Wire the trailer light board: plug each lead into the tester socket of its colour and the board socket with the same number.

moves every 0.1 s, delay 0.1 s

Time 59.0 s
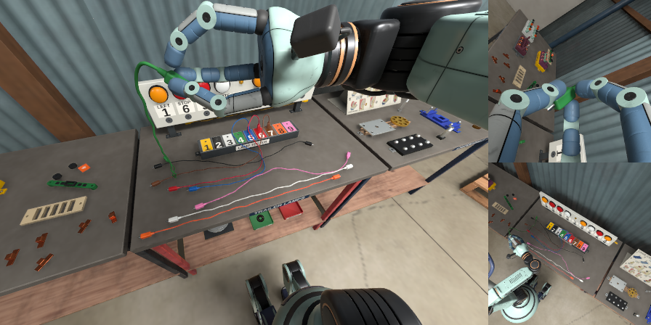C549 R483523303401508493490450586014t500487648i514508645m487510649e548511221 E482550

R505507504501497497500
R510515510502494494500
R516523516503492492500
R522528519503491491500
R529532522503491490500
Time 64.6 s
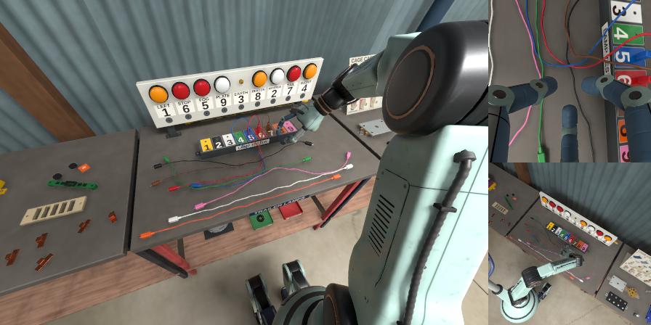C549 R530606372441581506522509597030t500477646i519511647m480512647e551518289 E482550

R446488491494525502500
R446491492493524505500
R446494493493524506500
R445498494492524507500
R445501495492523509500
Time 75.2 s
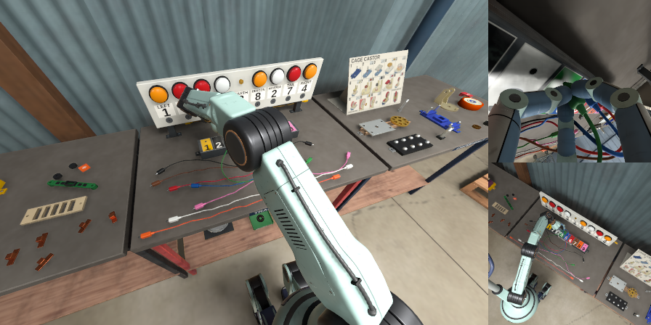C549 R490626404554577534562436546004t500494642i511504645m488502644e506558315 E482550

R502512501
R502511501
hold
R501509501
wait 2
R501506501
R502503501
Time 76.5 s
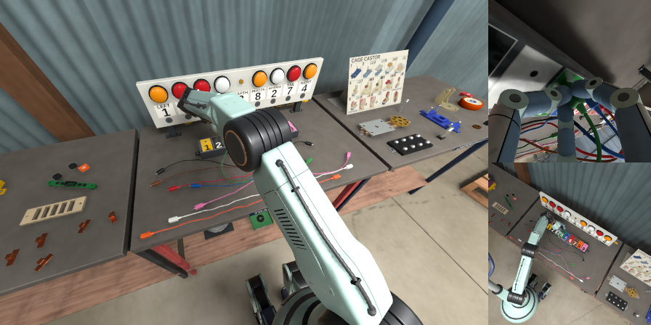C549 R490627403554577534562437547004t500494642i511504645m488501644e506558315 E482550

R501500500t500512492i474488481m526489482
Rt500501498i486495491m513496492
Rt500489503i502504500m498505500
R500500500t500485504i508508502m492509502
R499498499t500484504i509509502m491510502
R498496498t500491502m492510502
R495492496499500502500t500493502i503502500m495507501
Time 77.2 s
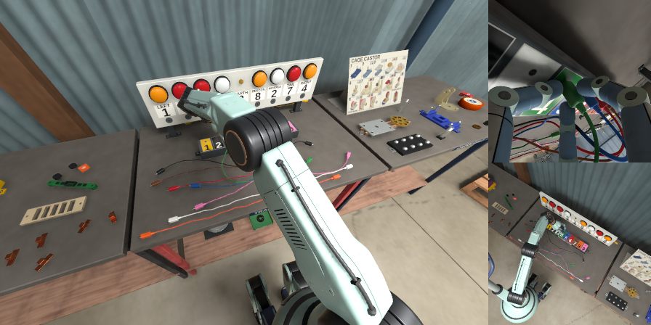C549 R490626403554577534562436546026t500480645i519511646m481509646e506557315 E482550

R491486493497500505500t500495502
R486478485494499509500t500499501i499499500
R482475475490497513500t500501500m500501500
R481478465486496517500t500502499m501500500
R481485458484495521500m502497500
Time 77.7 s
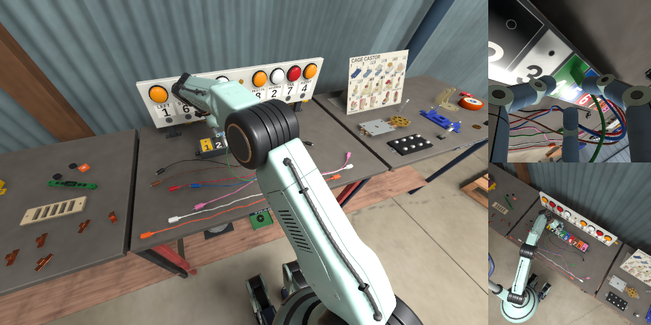C549 R483617394540588526569452555033t500476647i520511647m478515647e510547309 E482550

R483492454483496523500t500501500m502497500
R485498452483497523500m502497500
R485502450483498524500
R486504449483500524500
R486504448484502524500
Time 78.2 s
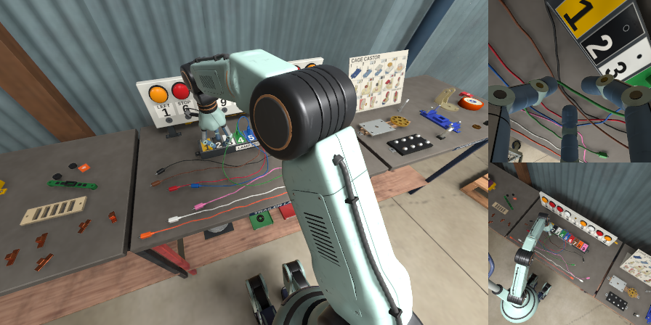C549 R473615368500600498575501567030t500477647i520511647m480512647e522530299 E482550

R486505449485504523500
R485505447485506522500
R485506446485508522500
R485506446486510521500
R484508446487512519500
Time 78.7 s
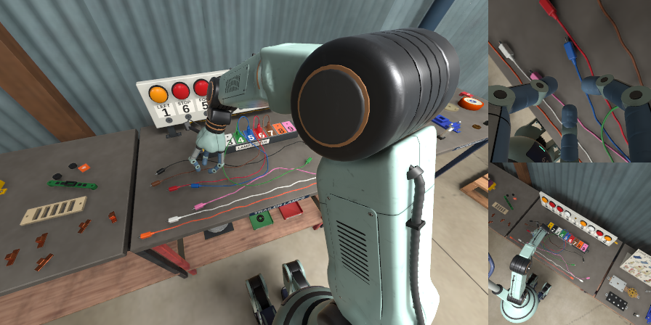C549 R464617339459588475571547553030t500477647i520511647m480511647e531521289 E482550

R484511448488513517500
R484515452490513514500
R486519463492511511500
R489522474494509508500
R492523484497507504500
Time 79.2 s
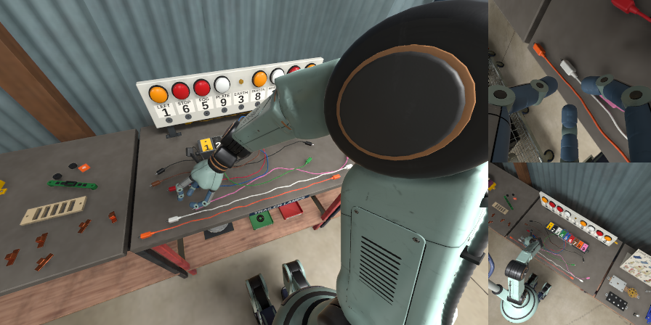C549 R455625314432568474563573525030t500477647i520511647m480511647e532518284 E482550

R495519491499505502500
R498511496499503501500
hold
hold
hold
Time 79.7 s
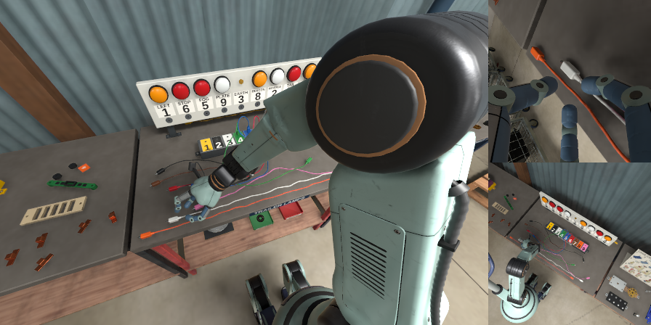C549 R454630311429567476563574521030t500477647i520511647m480511647e530520286 E482550

R493503499
R486507497
R483510496500499500500
R483511496
R485510496
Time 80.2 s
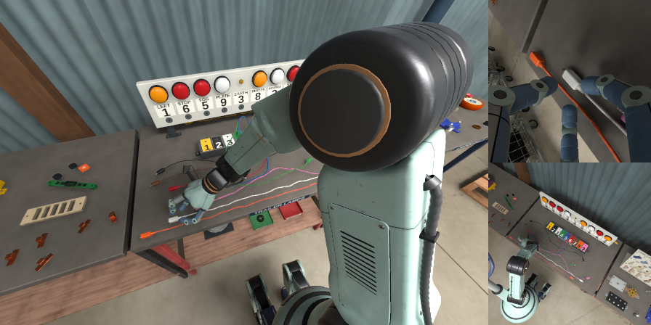C549 R447634310430567475563574522030t500477647i520511647m480511647e526522288 E482550

R488509497
R492507498
R496505499
R498502499
hold
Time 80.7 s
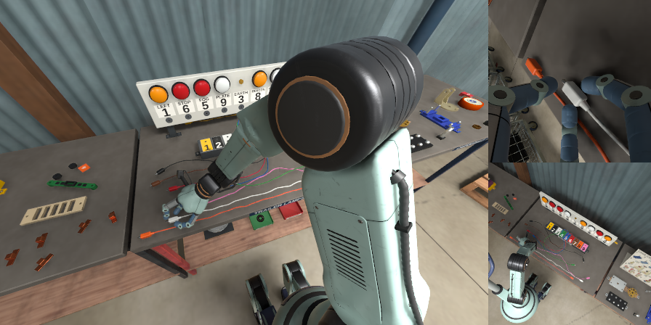C549 R443638309430567476563574521029t500477647i520511647m480511647e523524290 E482550

hold
R500501500t500506500i495497500m506497500
R500502500t500505499i497498499m504498499
R500503500t500511496i487493494m513493494
R500503500t500505500i496498500m505498500
R500503500t500502501i501501501m499501501
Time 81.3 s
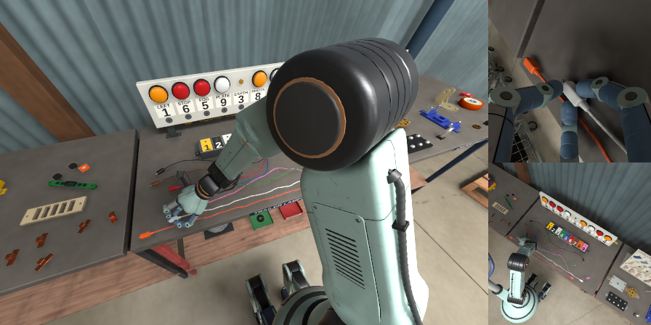C549 R443639309430567476563574522013t500487645i514507645m487507646e522525291 E482550

R500503500t500501502i504503502m497503502
Rt500501499i497500499m503500499
R500503500t500511494i485493492m515493492
Rt500519489i475487484m525487484
Rt500520487i471485479m529486478
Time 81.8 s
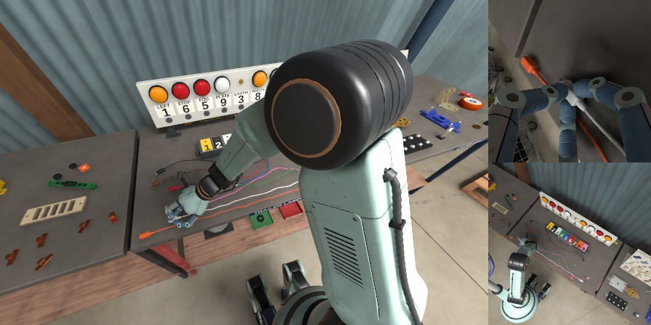C549 R443639309430567476563574521006t500492644i512504644m488503644e522525291 E482550

Ri472487480m528488480
Rm528488480
Rt500517489
hold
R500499500
R501491501500498499500
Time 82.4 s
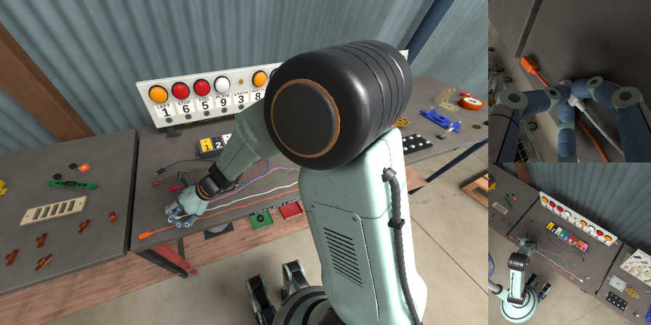C549 R443639309430567475563574522005t500493643i512504644m489502644e522525291 E482550

R503480504500496499500
R506469512501493498500
R508464521503491495500
R510468535506488491500
R512475547509486487500
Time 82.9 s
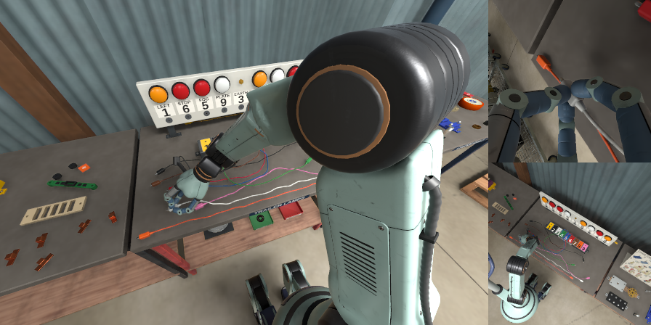C549 R447624318439573469564569534005t500493643i512504644m489502644e527521288 E482550

R513485554511486483500
R512493555512487481500
R511496555513489480500
R510497554515491479500
R510497552516493477500
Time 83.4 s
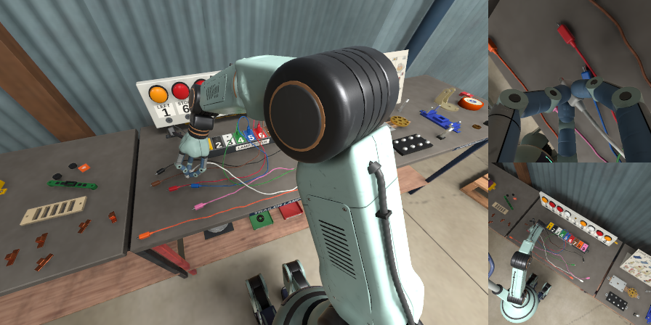C549 R454619347474594479572534561005t500493643i512504644m489502644e520530297 E482550

R509497551516495476500
R508498550517498476500
R509499547518501477500
R511499547519503477500
R513500546519504478500
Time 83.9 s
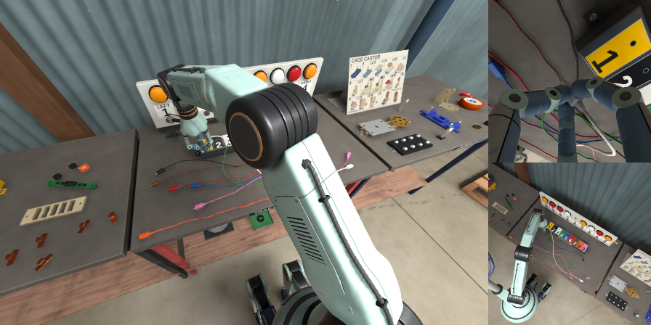C549 R461618375516598509574482564005t500493643i512504644m489502644e507545305 E482550

R518503543518505480500
R522505540517505482500
R524506534513504485500
R524506527509502489500
R521506519506501493500
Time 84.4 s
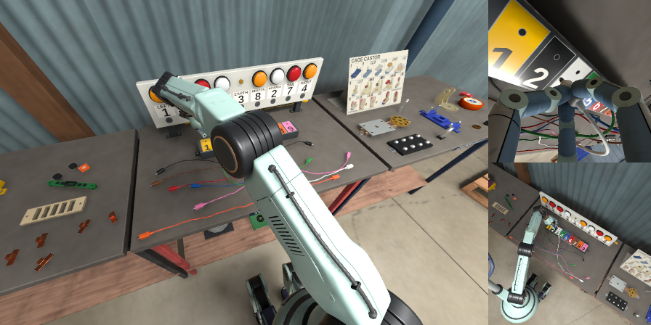C549 R473619396545584531568446549005t500493643i512504644m489502644e502558312 E482550

R516505512504500495500
R508503506502500497500
R503501502
hold
hold
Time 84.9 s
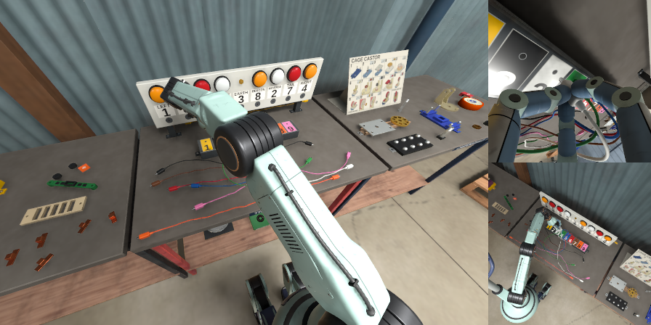C549 R478620400549581533566441546005t500493643i512504644m489502644e502559313 E482550

R500504499500500498500
R501508499501500496500
R501510499501500495500
R501509499500500496500
R500508499
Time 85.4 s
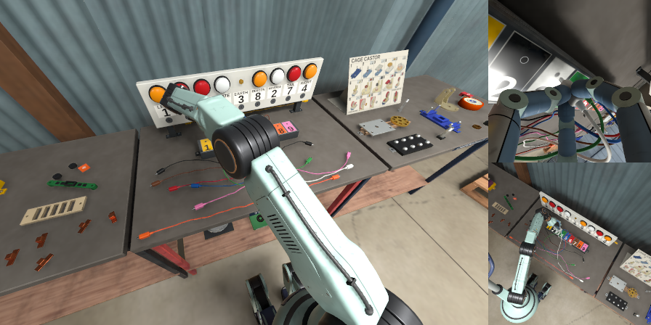C549 R478623399554577534562437546005t500493643i512504644m489502644e501561313 E482550

R500507500
R500507500
R500508500
R500509500
R501511500
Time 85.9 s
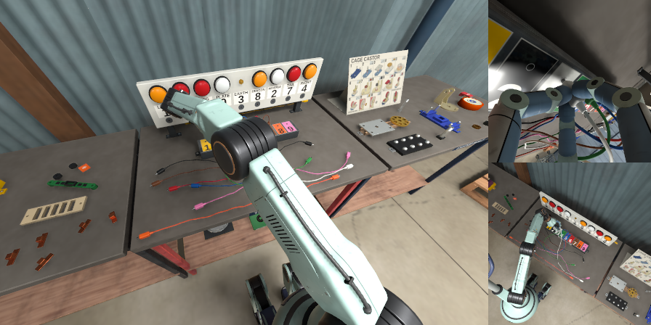C549 R478625399554577534562436545004t500494642i512505644m488503644e500562314 E482550

R501512500
R501513501
R501513502
R502512502
hold
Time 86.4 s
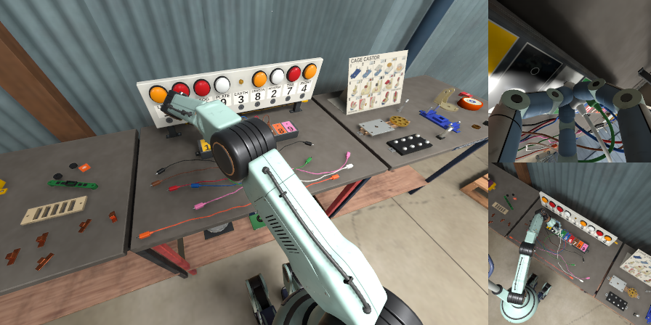C549 R478626399554577535562436545004t500495642i511507644m488503644e500563314 E482550

hold
R502506502t500514491
R502500501
R502500501
Rt500515490
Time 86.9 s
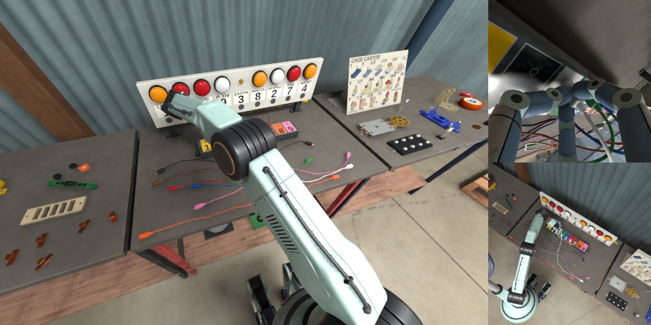C549 R478626399554577534562436546004t500494643i511505644m488503644e500562314 E482550

hold
R501501501
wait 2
R501499501
R501498501
hold
Rt500517488i473488481m528489480
hold
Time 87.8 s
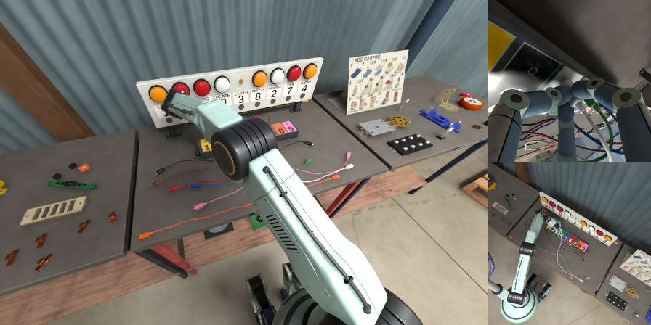C549 R478626399554577534562437546005t500494643i512505644m488502644e500562314 E482550

hold
Rt500509495i485493492m515494492
Rt500499500i500499500m501500500
Rt500498500i502501500m498501500
R500499500t500496500i503502500m497502500
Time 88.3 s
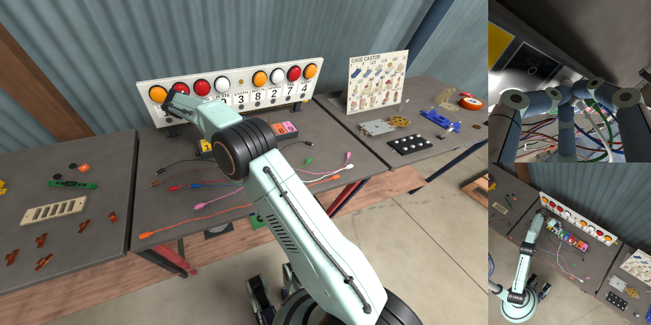C549 R478626399554577534562437546009t500491644i513505645m486503645e500562314 E482550

R499498499t500491501i506505500m494505500
R498496498t500488502i507506501m494508501
R495491497499500501500t500490502i504504501m496506501
R491486495498500503500m498504501
R484479490495501508500t500498501i500501501
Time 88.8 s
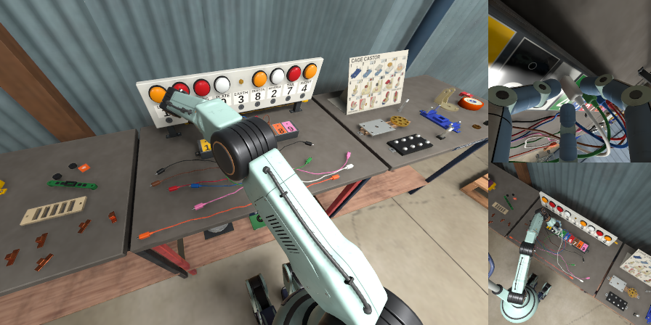C549 R476622398552579533563438547028t500479646i520511646m480510646e500562313 E482550

R478475486493501512500t500499501
R473479483489500517500
R469487481486498521500
R468494481485497524500
R469500482484497524500m500501500
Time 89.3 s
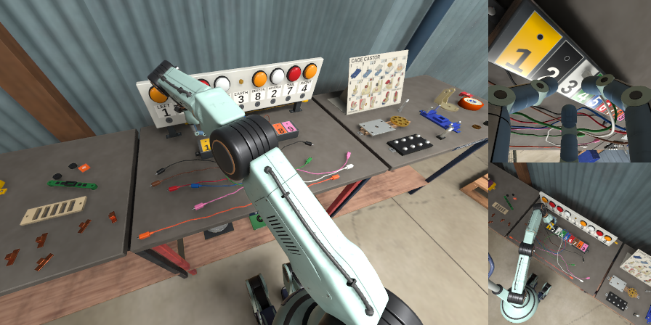C549 R462614389528595517576467556029t500478647i520511647m480511646e501559312 E482550

R470504482484497524500
R471507482483498524500
R470506482483498525500
R470507482483498525500
R470508482483499524500
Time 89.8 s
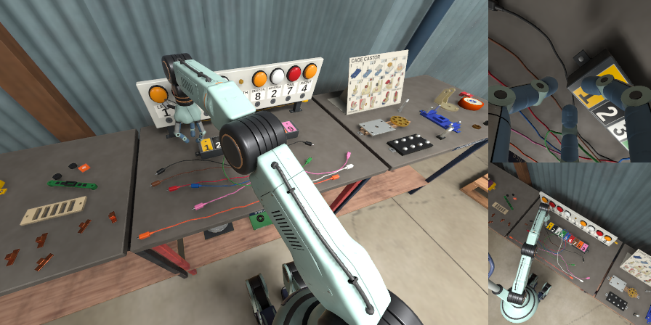C549 R443616377480597485575525562029t500478647i520511647m480512646e506560316 E482550

R470509482482500523500
R472513483483501522500
R475517485484501520500
R481521488487502517500
R485525491489503513500
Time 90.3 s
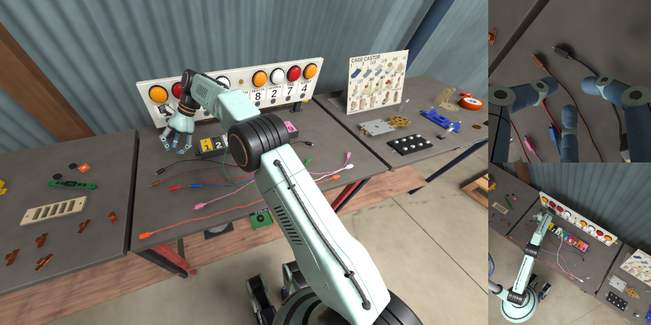C549 R429621368450577461560563549029t500478647i520511647m480512646e508566320 E482550

R490523493492503509500
R494519496495502505500
R497511498
R499504499499501501500
hold
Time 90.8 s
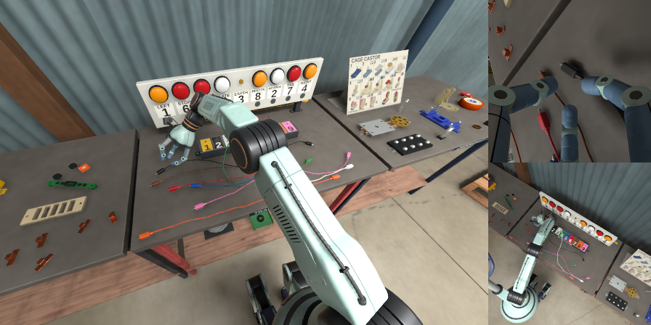C549 R424630365440567456554575539029t500478647i520511647m480512646e508569322 E482550

hold
R494504497
R488509493500499500500
R485511491
R485511491
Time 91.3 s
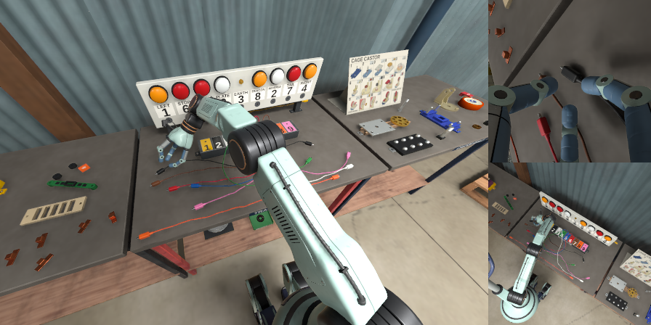C549 R421633363440566455553575540029t500478647i520511647m480512646e506571321 E482550

R487511492
R490510493
R493507495
R496504497
R498502498
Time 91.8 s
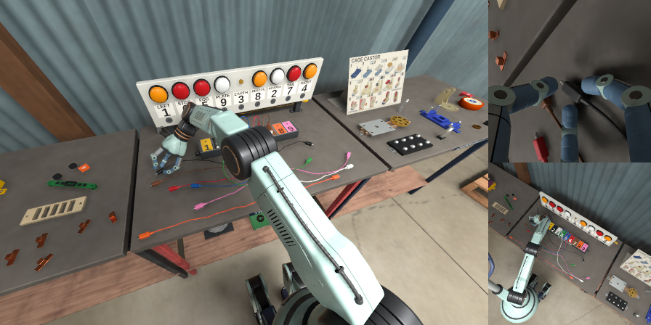C549 R416637360440566455553575540029t500478647i520511647m480512646e503573320 E482550

R499501499
hold
hold
R500501501t500512500i490494500m510494500
R500502500
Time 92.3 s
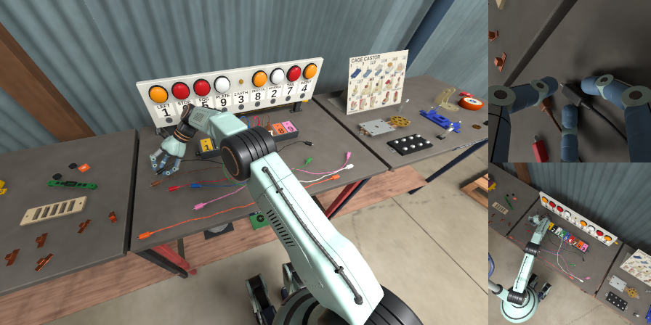C549 R415638359440566455553575540019t500484647i516509647m484509647e503573320 E482550

R500503500t500503499i497498499m503498499
R500503500t500506496i490495494m509495495
R500503500t500512493i482491488m517491489
R500503500t500519489i474486482m525487482
Rt500518488i471486478m529486478
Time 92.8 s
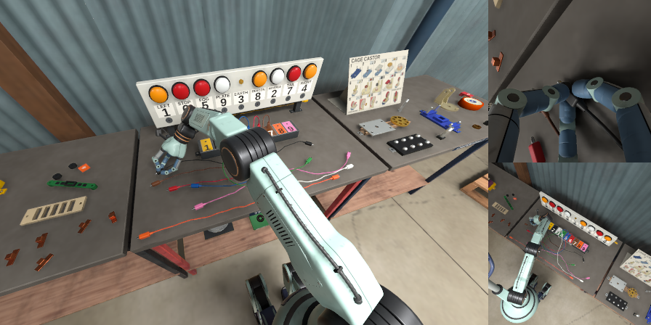C549 R415639359440566455553575540006t500492643i511503645m487504645e502573320 E482550

R501502500t500517489i472487479m529487479
Rm529488479
hold
R500502500m529489480
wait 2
R501491501502499498500
R503480503504498496500
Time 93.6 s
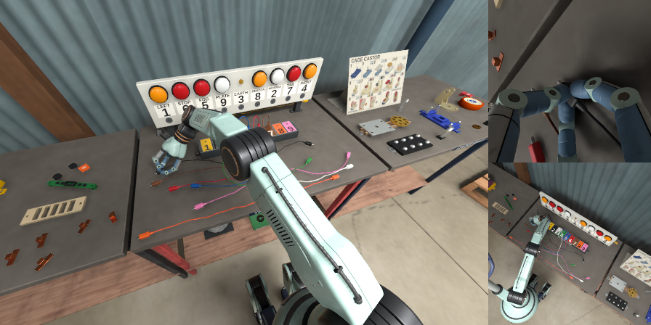C549 R416638359441567455554574540005t500493643i511503644m487503645e503573320 E482550

R507468506507497493500i472489479m529489479
R512463509510496489500
R518466513514496484500
R522475515517496479500
R524485517518498477500
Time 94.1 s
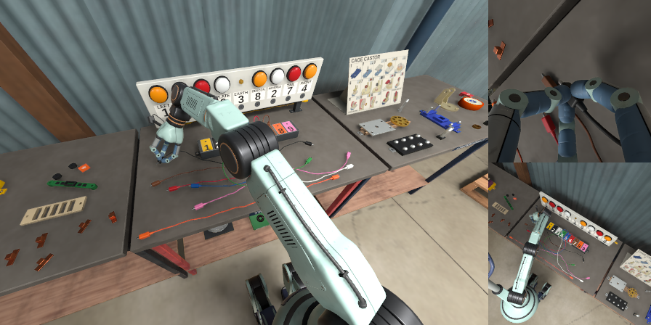C549 R422623365458584466563554556005t500493643i511504644m487503645e501567317 E482550

R524492518518500476500t500515491i471489479m530490479
R525495517518501475500
R524497516518502475500
R524497516518503475500
R524498517518504476500
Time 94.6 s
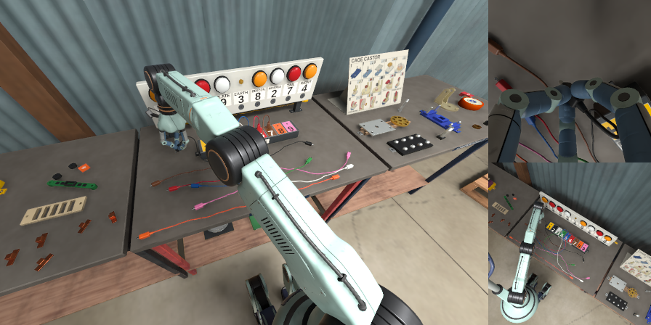C549 R437619375499600498576503564005t500493643i511504645m488504645e495569312 E482550

R525500518518505476500
R527500518518506476500
R531502521517506478500
R534504523515505480500m531490478
R534505522511503485500
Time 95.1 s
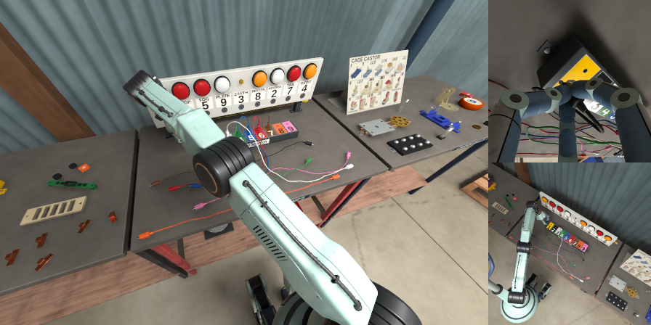C549 R453619387539588526573453549005t500493643i511504645m488504645e491572310 E482550

R530506520508501490500
R523505516505500494500t500514491i470489478
R517504511503500496500
R510502506502500498500
hold
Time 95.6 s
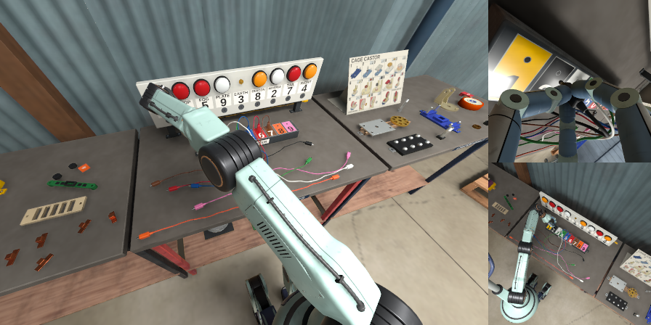C549 R466620396552578535566437541005t500493643i511504645m488504645e494568312 E482550

Rm531490477
R499501500
Rt500513491m532490477
R499504500
R499507499
